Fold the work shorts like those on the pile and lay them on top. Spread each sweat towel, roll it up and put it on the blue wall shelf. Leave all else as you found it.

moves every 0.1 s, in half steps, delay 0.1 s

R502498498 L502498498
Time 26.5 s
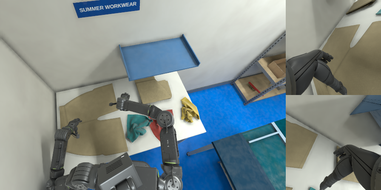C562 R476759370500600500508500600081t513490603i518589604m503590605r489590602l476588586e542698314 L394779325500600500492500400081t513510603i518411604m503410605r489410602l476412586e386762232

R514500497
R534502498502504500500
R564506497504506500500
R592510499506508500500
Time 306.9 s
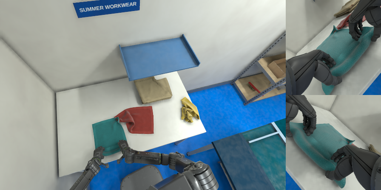C562 R473800292490599498454497589033t513516604i518562605m503563605r490562602l477562592e564745264 L441800282509600504509504400034t513485605i518439605m504439605r490439603l477434592e412718198

R498502506i500495500m500496500r500495500l500495500 L502500506t500495500i500506500m500504501r500506500l500504500
R498502506t500504500i500495500m500495500r500495500l500495500 L500500506t500495500i500506500m500504501r500506500
R498502506t500504500i500495500m500496500r500494500l500495500 L500502506t500495500i500506500m500505500r500506500l500504500
R498502506t500504500i500494500m500496501r500494500l500494500 L500502506t500494500i500506500m500505500r500506499l500504500
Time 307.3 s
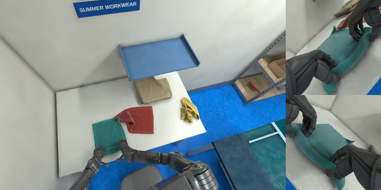C562 R473800293490599498454497589025t513520605i518556606m503557605r490557602l476555592e563745265 L441799283509600504509503400022t513480605i518446606m504445605r490446603l477438592e413718199

R500502506t500505500i500494500m500496501r500494500l501494500 L502502506t500494500i500507500m500505500r500506499l500504500
R500502506t500505500i500494500m500496500r500494500l501494500 L502500506t500494499i500507499m500505500r500506500l500505500
R498502504t500505500i500494500m500495500r500494500l500494500 L502500506t500494499i500508499m500505500r500505500l500505500
R498502504t500505500i500493500m500495500r500494499l500495500 L500500506t499493499i500507499m500505500r500505500l500506500
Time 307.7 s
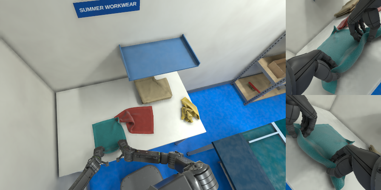C562 R472799295490599498454497589014t513524605i518550606m503552605r490550603l477548592e562745265 L440799284509600504509503400012t513476605i518452606m504450605r490452602l476444592e413718200

Rt500506500i500493500r500494499l500494500 Lt499498500i500507499m500505500r500506500l500506500
Rt500506500i500492499m500495500r500494500l500494500 L502502502i500507499m500506500r500505500l501506500
Rt499508499i500491498m500495500r500495500 Li499507498m500506499r500506500l501506500
Rt499504499m500495500r500494500 Li499507498m500507499r500505499l500506500
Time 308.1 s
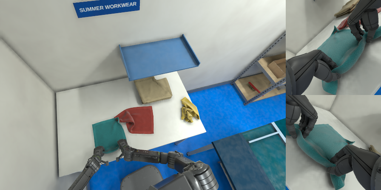C562 R472799295490599498454497589008t513525606i518544606m503548606r490544603l476541592e562745266 L440799285509600504509503400011t513479606i518456606m503454606r490458603l477452592e413718201

Ri499497499m500494500r500495499 Lt500496499m500507499l500506499
Rm500494500r500496499 Lt500491498i499503499m500502499l500506499
Rm500494500 Lt501484497i499505498m500503498r500501500
Rt500509498i500496499m500498499 Lt501480495i499507497m500504497
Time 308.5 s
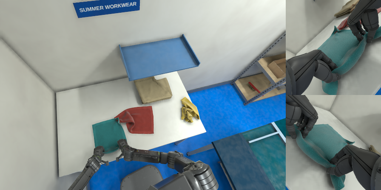C562 R472799295490599498454497589007t513523606i517543606m503543606r489539602l476540592e562745266 L440799285509600504509503400009t513479606i518458605m503456606r489461602l477459591e413718201

Rt501514497i500493498m500498498 Lt501479494i499508497
Rt501519495i499491497m501497498 Lm501506497
Rt501520494i499490496m501496498
Lt501481495
hold
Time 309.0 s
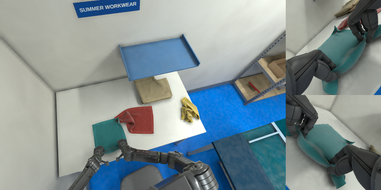C562 R472799295490599498454497589005t514525606i520542606m504543606r489539602l476540592e562745266 L441799285509600504509503400007t512477606i517458605m503456606r489461602l477460591e413718201

Rm500495498
L502502500
R502500502496500498500 L500500500496500500500
R502496504492500497500 L498496502492500501500
R502492506488502495500 L498492504488498499500
R503486508485502493500 L496488506484498499500
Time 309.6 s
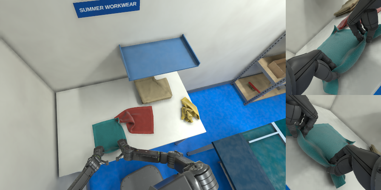C562 R472799295492599495454501589004t513525606i520542606m503543606r489539602l476540592e561744266 L440798285509600501510500400006t512475605i517458605m503456606r489461602l477460591e412717202

R503484508483502491500 L496484506480498499500
R505482508483502491500 L496482504480498497500
R504484506485502493500 L498484502484498499500
R504486504488502495500 L498486502488500499500
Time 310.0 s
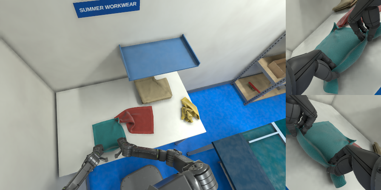C562 R472796296496599486456511589004t513526606i520542606m503543606r489539602l476540592e559743269 L439796286510599490511489401005t512474605i517458605m503455606r489462602l477460591e410714207

R504492502
hold
hold
hold
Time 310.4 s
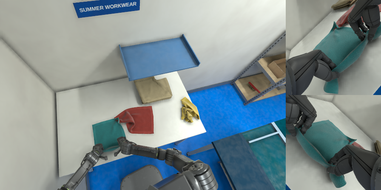C562 R472795296497598482456515589004t513526606i520542606m503543606r489539602l476540592e559743269 L439795286511599487510486402005t512474605i517458605m503455606r489462602l477460591e410713208

R504500502496500500500 L500500500496498500500i500509497
R502500502492502499500 L500500500492498499500
R502502504486504499500 L500500502486496497500
R502502506480506499500 L500500506480496495500t501483495
R501502508476506498500 L501502508478496496500
